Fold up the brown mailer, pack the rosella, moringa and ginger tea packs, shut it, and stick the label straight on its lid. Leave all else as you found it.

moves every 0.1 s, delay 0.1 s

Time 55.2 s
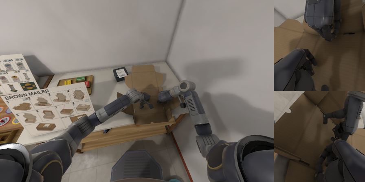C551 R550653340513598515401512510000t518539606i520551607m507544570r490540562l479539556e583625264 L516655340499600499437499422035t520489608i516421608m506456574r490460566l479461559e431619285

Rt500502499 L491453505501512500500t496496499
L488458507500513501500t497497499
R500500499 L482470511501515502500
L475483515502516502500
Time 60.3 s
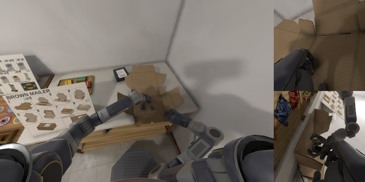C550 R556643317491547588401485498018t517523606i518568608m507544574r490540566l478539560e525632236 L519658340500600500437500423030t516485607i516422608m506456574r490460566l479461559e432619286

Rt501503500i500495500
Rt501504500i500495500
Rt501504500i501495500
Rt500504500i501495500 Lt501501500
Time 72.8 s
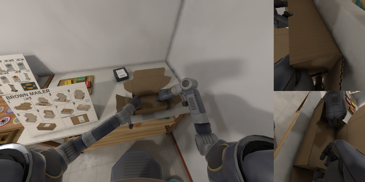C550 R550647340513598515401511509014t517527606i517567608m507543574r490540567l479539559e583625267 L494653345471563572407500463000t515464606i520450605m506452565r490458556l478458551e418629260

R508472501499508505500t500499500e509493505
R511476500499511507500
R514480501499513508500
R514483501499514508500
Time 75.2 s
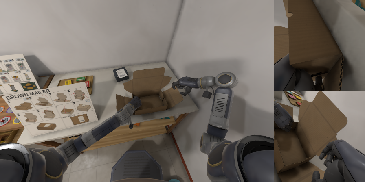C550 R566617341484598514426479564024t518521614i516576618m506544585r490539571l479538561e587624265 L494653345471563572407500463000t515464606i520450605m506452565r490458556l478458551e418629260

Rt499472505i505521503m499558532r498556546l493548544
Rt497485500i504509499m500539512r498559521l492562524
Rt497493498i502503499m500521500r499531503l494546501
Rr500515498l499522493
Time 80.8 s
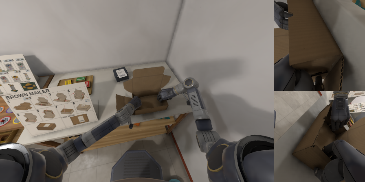C550 R551651346496597524401500487008t515537622i521559624m505560623r488560620l472562609e584623269 L494653345471563572407500463000t515464605i520450605m506452565r490458556l478458551e418628260

Rm500492496
Rt506531483i499484494r500495498
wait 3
Lt503486492i502511493m500501500
Lt500497499i500502499m500501500
Lt500501500i500499500m500500501
Lt501503500i500498500m500501500
Lt501504501i500496500
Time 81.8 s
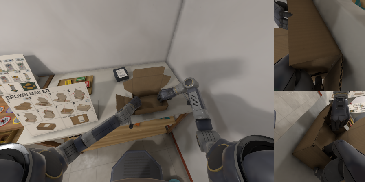C550 R551651346496597524401500487007t515537622i522559624m504560623r487560621l472562609e584623269 L493653345471563572407500462000t514465606i520449605m506451565r490458556l478458551e418629260

Lt501506501i499491501m500501501r500501502l500501501
Lt502511501i498487502m500503505r500502505
Rt505530485i498485494m500491496r501494498 Lt502511500i498489502m500505508r500502510l501502505
Lt503509500i499493502m500505509r500501511l501501503
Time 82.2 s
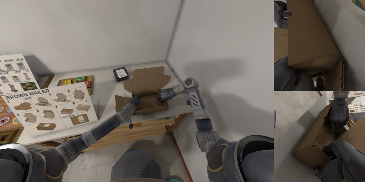C550 R551651345496597524401500487007t515537622i522559624m504560623r487560620l472562609e584623269 L494654345471564571407499462012t515472607i519440606m506452566r490459556l478459552e418628260

Li499497501m500503506r500500511l501501506
Lm500502505r500500510
Lt502499499m500503505r500500510l500501504
L498503501t501498499m501503505r499500511l500500502
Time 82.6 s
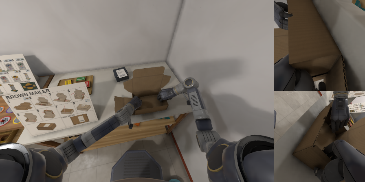C550 R551651346496597524401500487007t514537622i520559624m504560623r488560621l472562609e584623269 L494653345472563572407500463022t517481606i517433608m506455573r490460559l479461557e418628260

L498491499t501497499m501503505r499500512
L499478497t501497500r499499512
R498500498 L499469494498496499500t500498501m500503502r500498511
Rt506532483i500482493m501487494l500496500 L497468492496494495500t500498500m500503502
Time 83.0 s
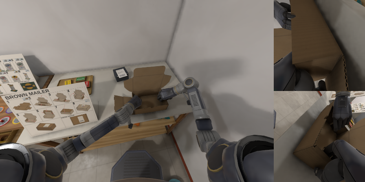C551 R551651345496597524401500486006t514538622i520559624m504560623r488559620l472562609e584623268 L493648344471562573407500463019t518478605i517433608m507456578r489461568l478461560e418628260

R500500499500500500500 L494470492493492491500t499499500m500503501
Rt505530485i500479492m501487494r500495498 L493475491491491488500t499497500m500499496r500501495e502499504
L492480492491491487500m499498494
L491483493491491486500r500501495
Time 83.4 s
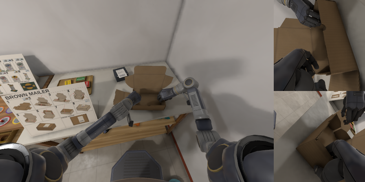C551 R551651345496597524401499486004t517541621i521561625m504558623r488557620l472558609e584623269 L492637341472571565411506455016t518476606i517433608m507459580r490459575l478461560e419628262

L491484493491492486500
Rt501529485m501488494l500499500 L491483493491492487500r500500498
L491483493490491487500r500500498
L491484493491491486500r500500498
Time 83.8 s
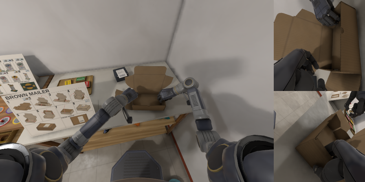C551 R551651345496597524401499486003t518541622i525560625m504557623r488556619l472558609e584623268 L489630337481584551420516443014t517474606i517433608m506457574r490460569l478461560e420628261

L491485493491492486500r500500498
Rt500529484r501497499 L491485493491492486500
L491484493491492487500
L491484493491492487500
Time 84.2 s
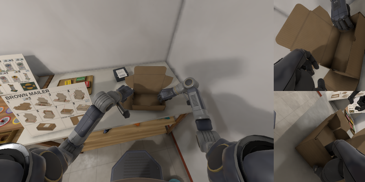C551 R551651345496597524401499486003t518541622i525560625m505557623r488556619l472557609e584623268 L485623334496594534434523429014t517474606i517433608m506457574r490460567l478461560e421629261

L491485493490491486500
Rt499529485m500487493 L492488494492493488500
L495493497496496494500
hold
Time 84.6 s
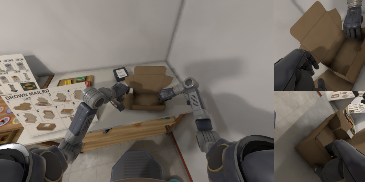C551 R551651345496597524401499486003t518541622i525560625m505557623r488556619l472557609e584623268 L482617330512597522448525418014t517474606i517433608m506457574r490460567l478461560e421628262

hold
hold
L500500499
L500500498
Rt498528485i495479490
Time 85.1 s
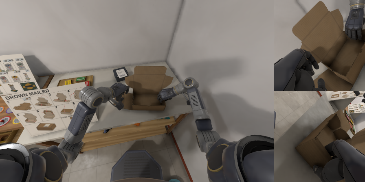C551 R551651345496597524401499486003t518541622i525559625m505557623r488555619l472557609e584623268 L481616330513597521449524417014t517474606i517433608m506457574r490460567l478461560e421628262

hold
hold
L499500499
hold
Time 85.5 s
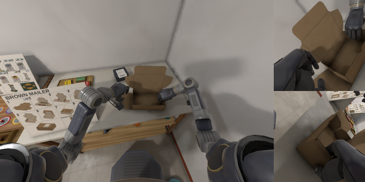C551 R551651345496597524401499486002t516541622i519559625m505557623r488555619l472557609e584623268 L481616330513597521449524417014t517474606i517433608m506457574r490460567l478461560e421628262

Lt500500501i500499501
Lt501504507i499493509m500500508r500500502
Lt501516516i499481516m499493527r500501517l501503510
Lt499529516i501469514m498467545r498480546l500495533
Rt499527486i500478490m500486492 Lt498532509i503474507m498443540r497449551l496466547
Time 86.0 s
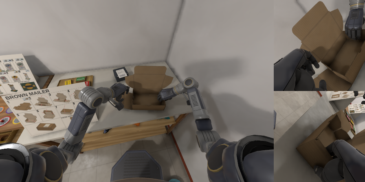C551 R551651345496597524401499486002t516541622i519559625m505557623r488555619l472557609e584623268 L481616330513597521449524417025t518480615i516423618m506457586r490461572l479462562e421628262

Lt499521501i505486501m499446520r498435532l491437531
Rt498528486i497479491 Lt498510499i504494499m501473503r500460510l492446509
Rt498531484i492485494 Li502497499m500489499r501482498l498472495
Ri494488494l501498499 Lr500492498l501489495
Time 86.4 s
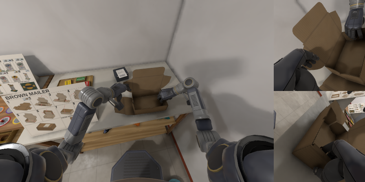C551 R551651345496597524401499486003t515538623i526555624m503556623r488557620l472558610e584623268 L481616330513597521449524417096t516511623i521396625m504398625r487401623l471407608e421628262

Rt502532484i498485493 Ll501494497
L493504502500498501500t500493501i500507500m500511500r500507500l500507503
L481511506501495501500t500484501i500510500m500512500r500512500
L470517511501491501500t500485501i500511500m500512500r500512500l500507503e505509475
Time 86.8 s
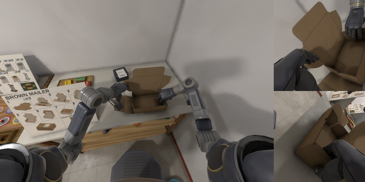C551 R551651345496597524401499486003t514539623i523557625m502557623r488557620l472557609e584623268 L480617331512597521450524417096t515510624i521399626m504397625r488396622l472399604e421629261

L462521515501488501500t500488500i500511500m500512500r500512500l501507503e507509474
L460523518501487502500t500488500i500512500m500512500r500512500l501514502e511508475
L460523518501487502500t500487500i500511500m500512500r500512500l500517502e513507479
L464525517502489502500t500489500i500511500m500512500r500512500e514506482
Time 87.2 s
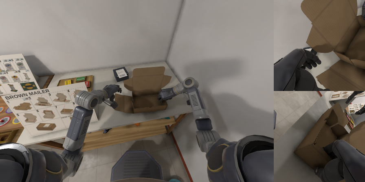C551 R551651345496597524401499486003t514539623i523557625m502557623r488557620l472557609e584623269 L465626337507597524464524410062t515492624i521415626m504415625r488414622l473412609e425633250

Rt503531484i497483492m503486491 L470529514502492502500t500490500i500512500m500512500r500512500l500509500
L482529509501496502500t500501500i500501500m500501500r500506500l500503500
L498527503500501502500t501489498i500506499m500503499r500505500l500504500
Rm499487493 L511514499500505502500t500498500i500503500m500503500
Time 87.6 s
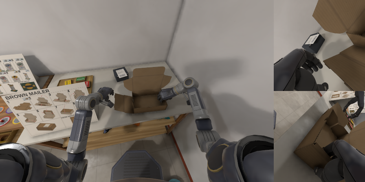C551 R551651345496597524401499486003t514539623i523557625m506556622r488557620l472557609e584623269 L452638344501597526474525407038t515480625i521427626m504427625r488428622l472427610e432635242

L520492498501507502500t500496500i500504500
L526479498500510503500t500490498i500506499m500503500
L530478499499514504500t502474492i501514496m500506498
R498500499 L530482500499517504500t500502500i501500500m500501500
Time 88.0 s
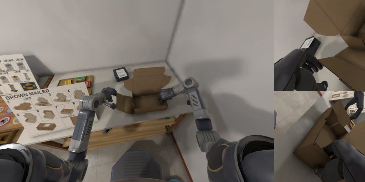C550 R551651345496597524401500486003t514538623i523556624m506556622r488557620l472557609e584623269 L458637344500596526464525410028t515474624i520431625m504430625r488430622l472428610e429635245

Rt504531484i497485493 L528485500499518504500t499511503i502494502m500499501
L525488501500518505500i501490503
L520488502500518505500i501494501
L519490501500518504500e483482527
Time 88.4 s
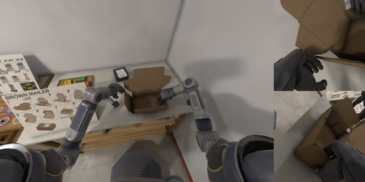C551 R551651345496597524401499486003t514538623i520557624m506556623r488557620l472557609e584623268 L470631345500597526441521422028t515474624i521431626m504431625r488430622l472428610e419629258

L519492501500517504500
L519494501500517504500
L519494501500518504500i500501500
L519496501501518504500
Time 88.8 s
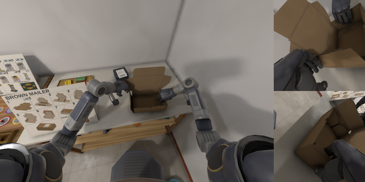C551 R551651345496597524401499486003t514539623i519557624m506556622r488556620l473556609e584623268 L479627346500597525422516440031t515476625i522428626m504431625r488430622l472429610e413622270

L519498501501517504500i500502500
L518500500500517504500
L517502499500517505500i500501500
L516506498500517505500
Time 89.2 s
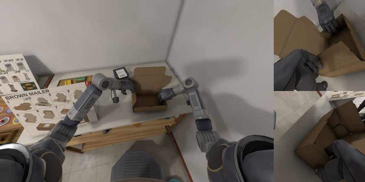C551 R551651345496597524401499486003t514539623i519557624m506556622r488556620l473556609e584623268 L487627346501597526408510463030t515476625i521431626m504431625r488430622l472429610e413615279

L515511497500517504500
L512516498500516504500i500497500m500499500
L509521498500514504500
Rt505531484i501484493m499487492l500499500 L505525498500510503500i500494501e502501501
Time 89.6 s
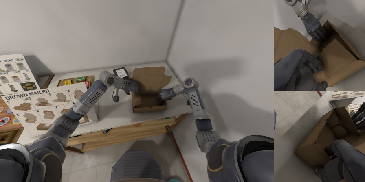C551 R551651345496597524401499486003t514539623i519557624m506556622r488556620l473556609e584623268 L493631346501597526401504488028t515476625i521434625m504431625r488430622l472429610e415612285

L501528498500506502500
L499527498500503501500
Ri498486494 L499526499
L498524500
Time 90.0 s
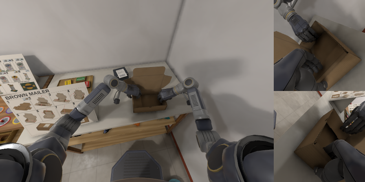C551 R551651345496597524401499486003t514538623i522557624m503556622r488556620l473556609e584623268 L495640346501597526400501499031t515476625i521430625m504431625r488430622l472429610e416614284

L497523499
Ri500485493 L497517499i501502500
hold
L498502500i500503500
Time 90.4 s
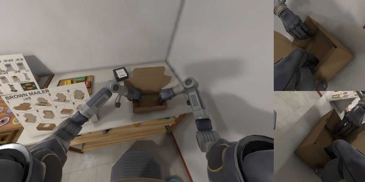C551 R551651345496597524401499486003t514539623i520557624m503556622r488556620l472556609e584623268 L495650345501597526400501499032t515476625i521427626m504430625r488430622l472429610e417617281

Li500503500
Li500504499m501500500
Rt505531484i499486494r500497499 Lt500497500m500502500r500502500l500502500
Lt500494500i500502500m500505500r500505500l500505500
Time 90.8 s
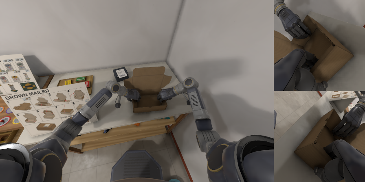C551 R551651345496597524401499486003t514539623i522557624m503556622r488556620l473556609e584623268 L494650346501597526400501499031t515476625i521429626m504430625r488430622l472429610e417617280

L498500499i500501500m500505500r500505500l500506500
L497500499499500500500t500495500m500500499r500505500l500506500
L497500500t501490497i499507498m500504498l500502500
L498500500t503474490i499515496m500508497
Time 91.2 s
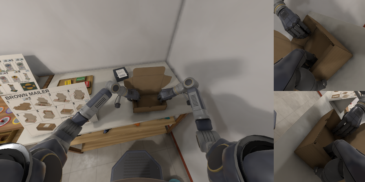C551 R551651345496597524401499486003t514539623i522557624m503556622r488556620l473556609e584623268 L494651346501597525400501499024t515470625i521430626m504433626r488436622l472435610e417617280

L498500499t505463481i499523493m501513496r500506498
L499499498t505465481i499519493m501511496r500506498
L501499498t505469483i499517494m500510497l501503500
Rt505531484r500496498l500501500 L501500498i499517494m500509497r500503499
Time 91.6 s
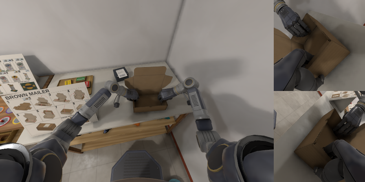C551 R551651345496597524401500486003t515538623i523557624m503556622r488556620l473555609e584623268 L492651346500597525400500499004t515459621i521440623m504440623r488440621l472435610e417617280

L500500498499500500500t506470483m500510496l500504500
Lt506469483i500518493m501511496r501504499
Li501519492l500503500
R498500499505501503500 L500500499505501498500t506468482
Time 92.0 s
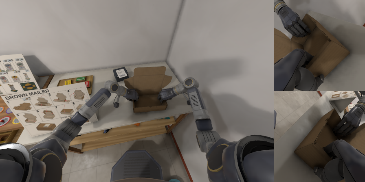C551 R551651345496597524401499486003t515538623i523557624m503556622r488556619l473556609e584623268 L492651346500597524400500499003t514458621i519440624m504441624r487441621l472439610e416617280

R498500498511501506500 L500500498512503495500
R498500498515502508500 L499500497516504493500
R498501498517502509500i498487495l500498500 L499499498517504493500e498515471
R498501499517502509500 L500500498517504493500
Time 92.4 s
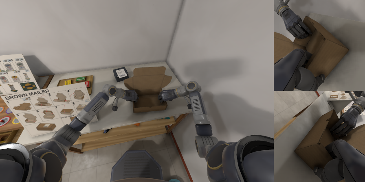C551 R551651345490593536401495487003t515538623i523556624m503556622r488557620l473557609e581627262 L492651346507592537400507503003t516459622i524440624m505441625r488442621l472441610e416622272

R498502500517502509500 L500501498517504493500
R498502501517503509500 L500501499517504493500t503468482m499511494r500505498l501502499
R498502500517503509500i498489496l502497499 L501502499517504493500
R497505501514502508500 L501506499515504494500
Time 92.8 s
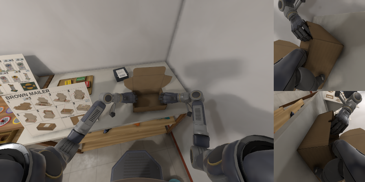C550 R551651346482580558402486488003t515538623i522555624m503556623r487558620l471559610e573633252 L492651347519580558402515511003t517459622i524441624m505442625r488441621l472440610e417628260

R497510502510501506500i498491496l504494498 L500512500512504496500i496516494m501508496l502503499
R497515503 L500518501t503464479i497516493m501508496r500503499l500503499
R497520503t506537479i498483492m501492498r501496499l501494498 L499523501506505498500
R498521503503499502500 L499525500
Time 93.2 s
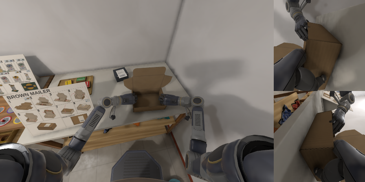C550 R550651347479570568402482488004t514537623i521555624m503557623r487559621l472561610e567635249 L492650349521570568402516513003t520461623i521443623m504443624r488443621l473441609e420631255

hold
hold
hold
Lr500503499
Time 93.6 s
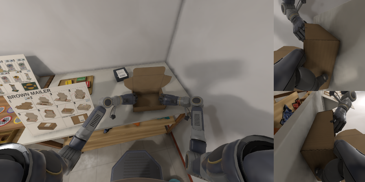C550 R550652347481572566402482491003t512537623i517554623m503557624r488559621l470561610e568635250 L492650350520567571402512516003t524462622i523443623m504444623r488444620l473443609e420631256

Rt506529487i503486494m501494497r500496499l502496499 Lt498471486i498512495m501505497r500502500
Rt502510497i501496499m500498499r500499500l501498500 Lt498490496i499504498m500502499r500501500l500499500
Rt500499500i499501500m500501500r500501500l500501500 Lt499501500i500499500m500499500r500499500
Rt500498500i498502500m500502500r500502500l500502500 Lt498502500i501498500m499498500r500497500l500498500
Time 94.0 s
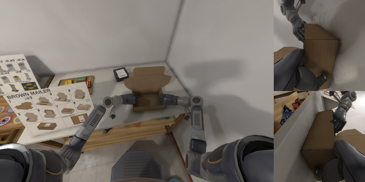C550 R550652347481573566402482491004t512537623i519555624m504557624r488559622l471562610e568635249 L492650350520567571402512516004t526462622i523443623m504444623r487444621l473443609e420631256

R500502503500500500500t500498500i498503500m500503500r500504500l500503500 L500502503500500500500t498500500i500501500m500500499r500499500l500499500
Rt500498500i499504500m500504500r500505500l500505500 Lm500501500
Rt502488500i500515500m500512500r500510500l500512499 Lm500501500
Rt503486501i503519501m500512501r500510500l500511499
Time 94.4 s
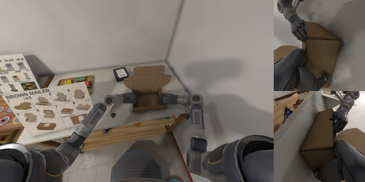C550 R550652346482577562402483493011t512533623i516558624m503560624r488562622l471564610e569634249 L492649350517572568401510514008t525464623i523440624m504442623r487443621l473441609e419629258

Rt502490501i504518501l501508499 Lt500498500m500501500
R500502499i505510500m501504500l502502500 Lt490502501i498496501m500498501r500487501l499490501
Rt501499500i503498500l501500500 L499502499t491495499i498499501m500499501r500494501l499494500
Ri501494500m501501500r500501500 Lt494489497i498503500m501501500r500503501l500502500
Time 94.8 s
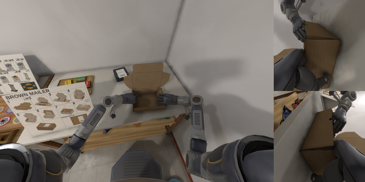C550 R550652346481574564402482491040t514520624i519579625m503573625r488573622l471576609e568635248 L492649349519569569402512515008t525465623i523441624m504443624r487442621l473441609e419630256

Lt501488496i499506498
Ri499497500 Lt501490497i500504499m500503499r500507500l500506500
Ri499497500m500499500 Lt501493498i500501500m500501500
R500504500 L500503499t501496499r500501500l500501500
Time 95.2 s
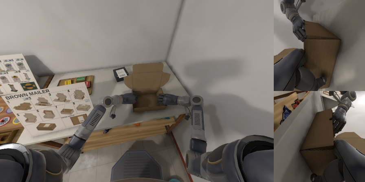C550 R550652346480574564402482491040t515520624i521575625m504574625r488574622l472576609e568635248 L492649349519569570402512515007t518464623i520441624m504443624r487443622l473441609e420630255

R500507500i500497500 L500506499t500499500r500499500l500499500
R500509499 L500508499t500501500i500499500m500499500r500497500l500497500
Ri500498500 L500509499t500502500i500498500m500497500r500496500l500495500
Lt500503500i500496500m500495500r500495500l500495500
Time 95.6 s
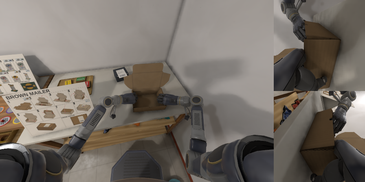C550 R550652346480574564402482492038t515520624i521573625m504573625r488574622l472576609e568635248 L492650350519569570402513514009t518465624i520441624m504443625r487442622l473440609e420630255

R501508501 Lt500505500i500494500m500492500r500492500l500492500
Lt498511500i500486500m500488500r500487500l500489500
Lt498510501i500485501m500490501l500489500
Ri501500500 Lt498508501i500486501
